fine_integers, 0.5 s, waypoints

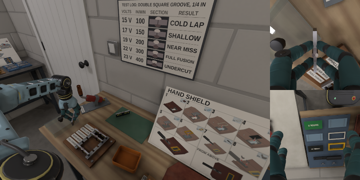R 275 -384 1116, 0 0 -100, 0 100 0, 112, tips 19 -66 131, 19 66 131, -19 66 131, -19 -66 131. L 300 663 889, 0 1 -100, 78 -62 0, 1, tips 19 8 131, 19 -9 131, -19 -8 131, -19 9 131. Base. Head 40 33. Camera 120 59 1408, 64 54 -55, 64 -77 0
27540,-38428,111608,13,-31386,25,11170,1859,-6584,13116,1857,6569,13122,-1857,6569,13122,-1857,-6568,13122,29984,66278,88943,-28219,-13615,-132,100,1858,836,13055,1857,-884,13061,-1857,-831,13094,-1857,885,13074,0,0,0,6974,5759

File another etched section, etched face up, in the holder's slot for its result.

27473,-38531,111581,14,-31405,-11,11170,1859,-6583,13117,1857,6567,13123,-1857,6567,13123,-1857,-6567,13123,27208,50906,88943,-22236,-21251,-998,0,1857,-148,12555,1857,630,12282,-1857,816,12229,-1857,-648,12286,2,-30,3,6968,5761
